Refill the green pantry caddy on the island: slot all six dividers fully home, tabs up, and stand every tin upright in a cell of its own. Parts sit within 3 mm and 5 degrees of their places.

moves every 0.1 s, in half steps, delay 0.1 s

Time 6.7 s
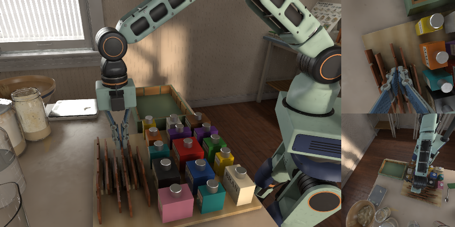C529 R466602388500600500596500527004e540493415

hold
R500478500
R501450502
R502420515
R503408536500500500500e532464525
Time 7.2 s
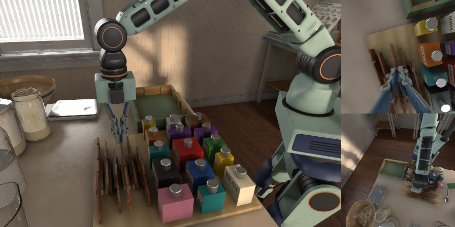C529 R466595388500600500596500528004e542491415

R506426574e531468542
R510456609
R511480625
R510486628
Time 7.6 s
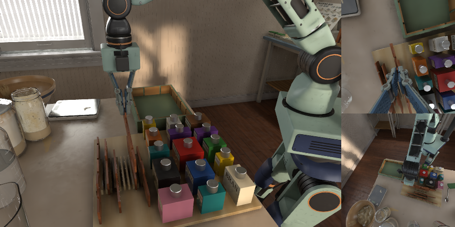C529 R467581407499600499596501528004e549483423

R512490626
R513494628
R513496628
R511496625
